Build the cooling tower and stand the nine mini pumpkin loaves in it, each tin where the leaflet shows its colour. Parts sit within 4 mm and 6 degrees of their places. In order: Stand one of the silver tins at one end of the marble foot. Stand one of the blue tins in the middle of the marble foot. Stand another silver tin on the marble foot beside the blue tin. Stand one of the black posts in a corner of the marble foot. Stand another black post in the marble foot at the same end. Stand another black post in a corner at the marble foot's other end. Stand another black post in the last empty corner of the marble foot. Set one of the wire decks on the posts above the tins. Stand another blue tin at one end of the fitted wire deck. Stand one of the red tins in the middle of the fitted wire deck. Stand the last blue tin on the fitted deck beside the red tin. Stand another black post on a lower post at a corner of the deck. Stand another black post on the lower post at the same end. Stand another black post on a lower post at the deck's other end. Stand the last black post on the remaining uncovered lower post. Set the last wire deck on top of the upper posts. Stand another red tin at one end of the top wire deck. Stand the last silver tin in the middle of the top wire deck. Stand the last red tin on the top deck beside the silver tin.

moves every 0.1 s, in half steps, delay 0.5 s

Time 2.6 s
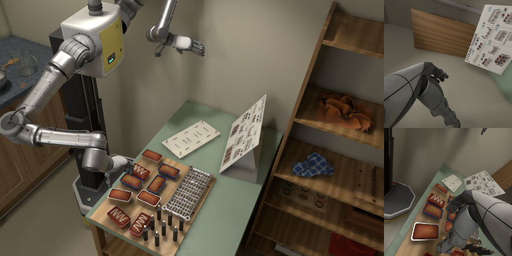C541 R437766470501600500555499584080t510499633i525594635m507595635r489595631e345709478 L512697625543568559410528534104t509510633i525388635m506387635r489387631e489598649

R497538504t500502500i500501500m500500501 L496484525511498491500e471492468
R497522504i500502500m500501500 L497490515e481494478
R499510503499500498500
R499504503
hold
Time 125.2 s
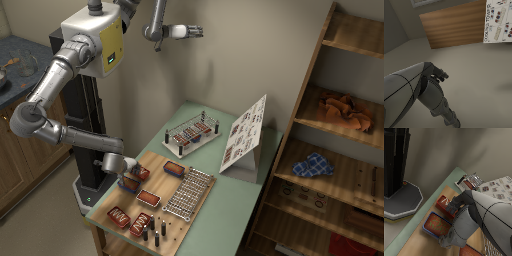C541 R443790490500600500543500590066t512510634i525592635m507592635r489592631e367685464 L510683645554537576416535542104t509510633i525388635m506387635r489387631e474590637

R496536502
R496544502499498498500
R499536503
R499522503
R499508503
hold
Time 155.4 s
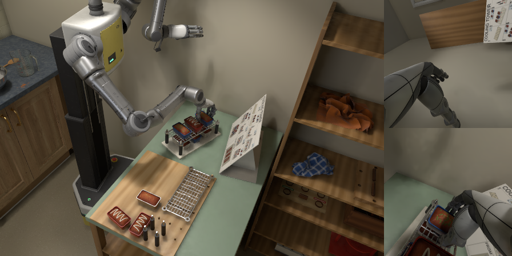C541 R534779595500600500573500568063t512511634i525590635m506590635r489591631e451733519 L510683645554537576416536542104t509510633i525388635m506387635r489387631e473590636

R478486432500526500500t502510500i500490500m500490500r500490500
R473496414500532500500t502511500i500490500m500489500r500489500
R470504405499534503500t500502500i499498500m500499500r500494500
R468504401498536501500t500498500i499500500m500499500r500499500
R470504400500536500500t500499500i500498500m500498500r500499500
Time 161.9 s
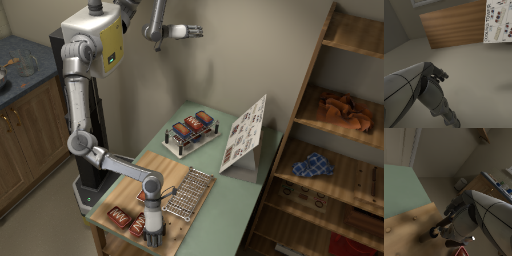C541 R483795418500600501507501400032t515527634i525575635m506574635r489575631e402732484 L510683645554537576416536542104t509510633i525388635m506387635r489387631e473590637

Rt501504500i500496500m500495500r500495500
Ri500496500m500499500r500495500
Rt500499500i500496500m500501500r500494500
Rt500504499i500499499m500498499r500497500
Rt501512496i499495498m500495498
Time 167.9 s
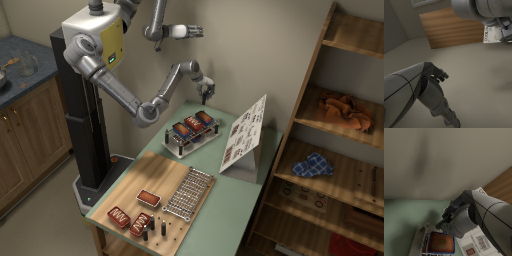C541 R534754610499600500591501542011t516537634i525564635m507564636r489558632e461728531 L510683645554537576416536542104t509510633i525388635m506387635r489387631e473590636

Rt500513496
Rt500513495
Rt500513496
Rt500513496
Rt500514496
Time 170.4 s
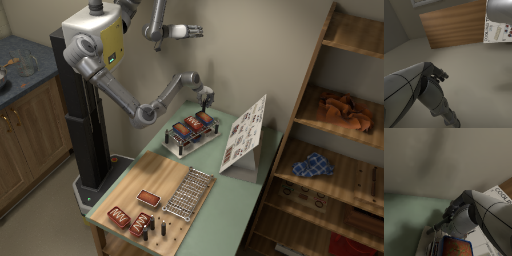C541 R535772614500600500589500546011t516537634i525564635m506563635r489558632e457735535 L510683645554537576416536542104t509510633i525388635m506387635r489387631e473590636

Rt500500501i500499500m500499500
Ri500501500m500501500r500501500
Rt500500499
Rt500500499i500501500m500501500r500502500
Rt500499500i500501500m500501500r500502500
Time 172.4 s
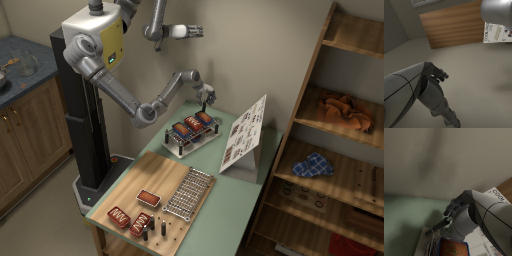C541 R535764614500600500589500546031t515527635i525573635m506574636r489574632e459732534 L510683645554537576416536542104t509510633i525388635m506387635r489387631e473590636

R475502409500524500500
R473510401500526500500
R474514398501528502500
R474514398499528503500
R474512398498528501500e449510444
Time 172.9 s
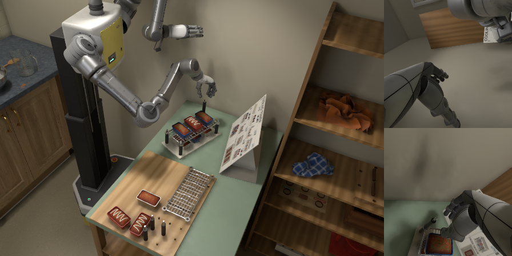C541 R533750606501600500592500539032t515527635i525574635m506575635r489575632e461728529 L510683645554537576416536542104t509510633i525388635m506387635r489387631e473590636

R472514399498528501500e446506443
R472514399498528501500
R474514398498528501500
R474512398498528501500
R474512398498528501500
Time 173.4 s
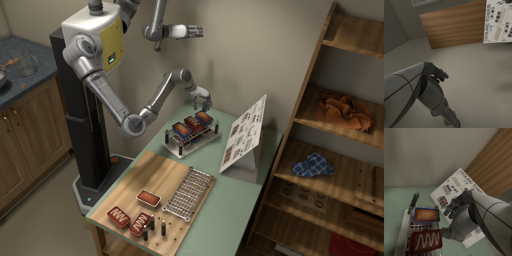C541 R525754576500600500599500513032t515527635i525574635m506575635r489575632e444734511 L510683645554537576416536542104t509510633i525388635m506387635r489387631e473590636

R473512401498526501500
R473512401498526501500
R473512401499528498500e446492464
R473512401499528498500
R473512401498528501500
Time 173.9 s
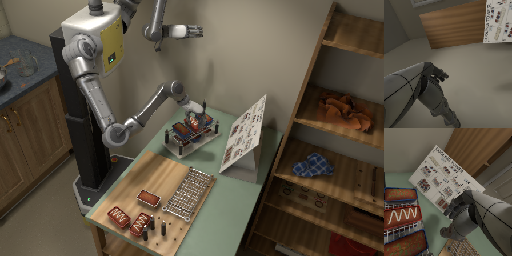C541 R519757551500600500599500489032t515527635i525574635m506575635r489575632e431735500 L510683645554537576416536542104t509510633i525388635m506387635r489387631e473590636

R475512400498528501500
R475512400498528501500
R473510401498528501500e458486478
R473510401498528501500e461484478
R473510401497528499500e463488482
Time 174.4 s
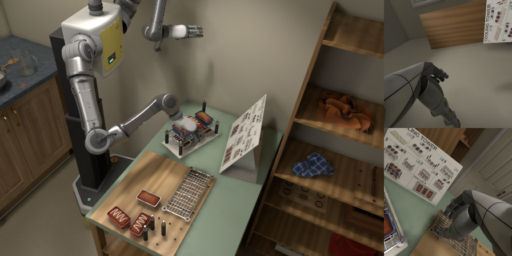C541 R511761520500600500592500462032t515527635i525574635m506575635r489575632e412734489 L510683644554537576416536542104t509510633i525388635m506387635r489387631e473590636

R473512401497526499500e466490484
R474512403500526500500e473490488
R474510403500528500500e478490489
R473510401497528499500e481490490
R473510401497528499500e486490492
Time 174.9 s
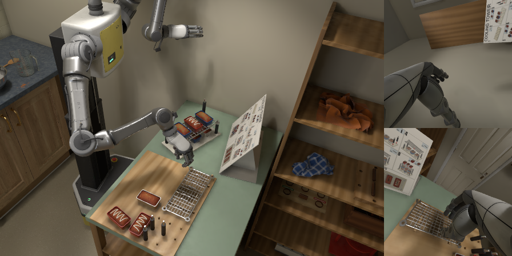C541 R505764495499600500581501441032t515527635i525574635m506575635r489575632e402732484 L510683645554537576416536542104t509510633i525388635m506387635r489387631e474590636

R473510401498528501500e492490493
R473510401498528501500e496490493
R473510401497528499500e501492493
R475510404497526499500e506492494
R478512414497524499500
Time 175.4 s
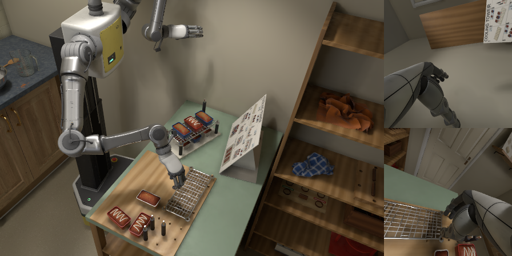C541 R498768467500600500563500422032t515527635i525574635m506575635r489575632e394729480 L510683645554537576416536542104t509510633i525388635m506387635r489387631e473590637

R482514430498520501500
R486518450498514501500
R491522475497508499500
R496518493
R498512501
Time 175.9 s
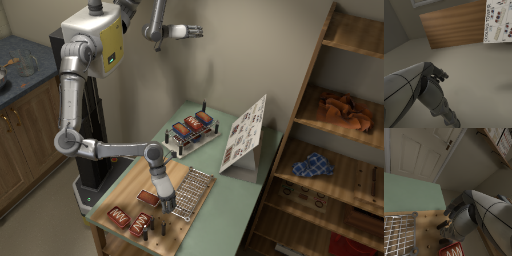C541 R491772440500600500541501409032t515527635i525574635m506575635r489575632e392726478 L510683644554537576416536542104t509510633i525388635m506387635r489387631e473590637

hold
hold
R499498503
hold
hold
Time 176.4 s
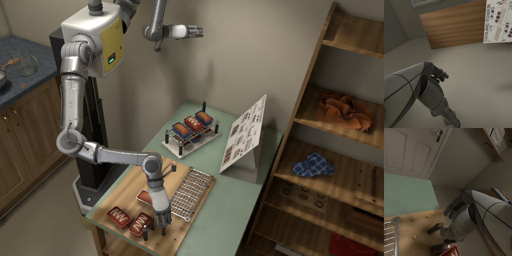C541 R489777430500600500533500406032t515527635i525574635m506575635r489575632e394727479 L510683645554537576416535542104t509510633i525388635m506387635r489387631e474590637

hold
hold
R498494505
hold
R498496505
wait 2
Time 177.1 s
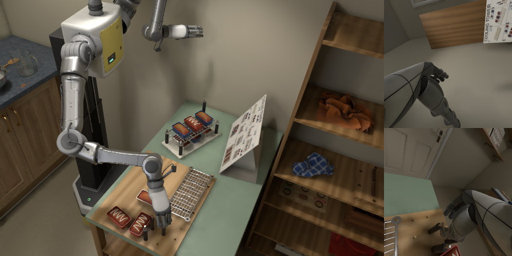C541 R489778430500600500533500406032t515527635i525574635m506575635r489575632e394727479 L510683645554537576416536542104t509510633i525388635m506387635r489387631e474590637

R498508501
R498520501
R499536503502500499500
R497550504
R497554504
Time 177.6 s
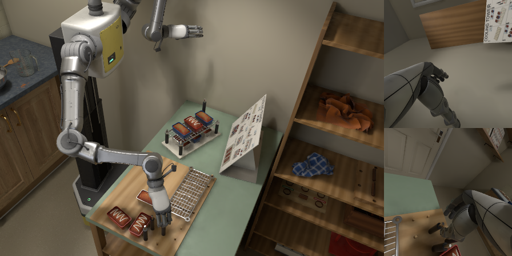C541 R489778430500600500533500406032t515527635i525574635m506575635r489575632e394727479 L510683645554537576416536542104t509510633i525388635m506387635r489387631e474590637

R497550504e514514513
R499536503e512508509
R498520501
R497508504
R497500504
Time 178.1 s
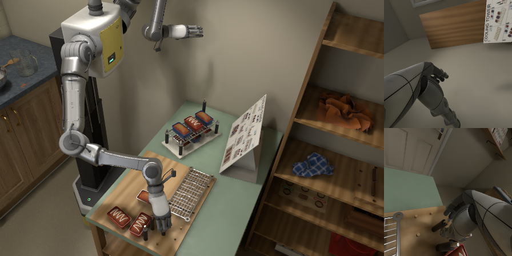C541 R489789430500600501533501406032t515527635i525574635m506575635r489575632e395731482 L510683645554537576416536542104t509510633i525388635m506387635r489387631e473590637

hold
Rt501503500i500498500m500498500r500498500
Rt501507500i500495500m500495500r500494500
Ri500495500m500495500
Rt501506500i500495500m500495500r500494500
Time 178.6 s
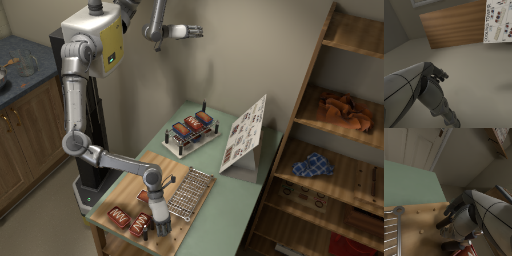C541 R489795430500600500533500406032t515527635i525574635m506575635r489575632e396732484 L510683645554537576416536542104t509510633i525388635m506387635r489387631e474590636

Rt501505500i500495500m500495500r500494500
Rt501505500i500495500m500495500r500494500
Rt501505500i500495500m500494500r500494500
Rt500502499i500499499m500499499r500495500
Rt501510496i499495498m500498498
Rt502518493i498491496m500496497
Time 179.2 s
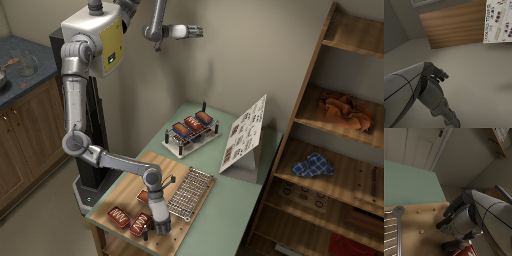C541 R489795430500600500533500406019t516534635i525569635m506569636r489569632e396733484 L510683645554537576416536542104t509510633i525388635m506387635r489387631e474590636

Rt502522492i498488496m500494497
Rt502520493m500493498
Rt501513496i499491497m500495498
Rt501512496
Rt501513496
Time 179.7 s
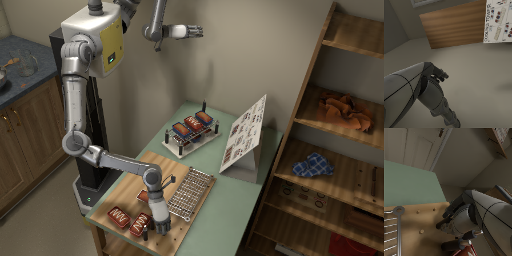C541 R489795430500600500533500406013t516537634i525565635m506566635r489560632e396733484 L510683645554537576416536542104t509510633i525388635m506387635r489387631e474590636

R499494503t501513496
R499486503t501513495
R499474503t501513495
R499462503t501513495
R497454504t501513496
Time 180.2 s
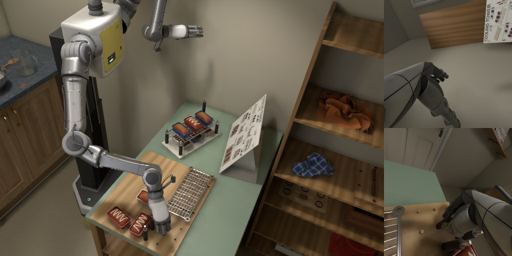C541 R489795430500600500533500406011t517539634i525565635m506566635r489560632e396733484 L510683645554537576416536542104t509510633i525388635m506387635r489387631e474590636

R499444507t501513496
R503438514500496500500t500513496
R513450536500488500500t501514495
R522470561500480500500t501514495e499492494
R530482584500472500500t500513496
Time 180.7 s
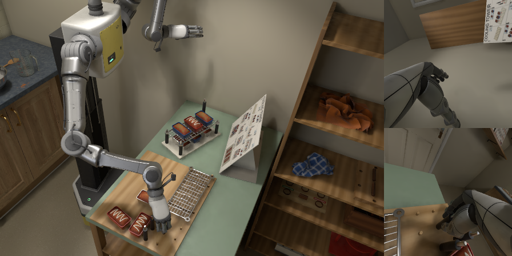C541 R489789430500600500533500406011t517539634i525565635m506566635r489560632e395730482 L510683644554537576416536542104t509510633i525388635m506387635r489387631e474590636

R536486594501466502500t501515495i498490497m500494498
R538486602501464502500t501517494
R539486604500464500500t501519493i498488496m500493497
R540486601502466499500t501519493e521504505
R541486603502466499500t501519493e525502504
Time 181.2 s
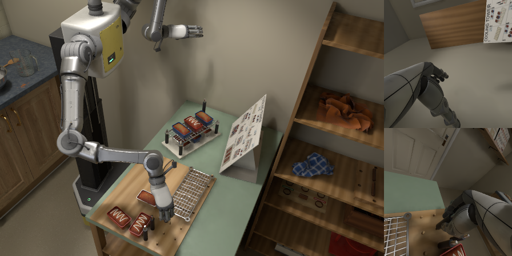C541 R493778440500600500543500410011t517539634i525565635m506566635r489560632e393728480 L510683645554537576416535542104t509510633i525388635m506387635r489387631e474590636

R539486604502464499500t501519493
R538488602500464500500t501519493
R539486604500464500500t501519493
R539486604502464499500t501519493
R541486603502464499500t501519493
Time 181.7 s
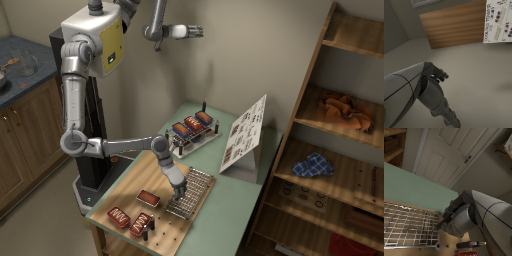C541 R502775464500600500567500426011t517539634i525565635m506566635r489560632e396730481 L510683645554537576416536542104t509510633i525388635m506387635r489387631e474590636

R540486601502466499500t501519493e550498511
R538486602503466501500t501519493
R538486602501464502500t501519493
R538486602500464500500t501519493
R538486602502466499500t501519493
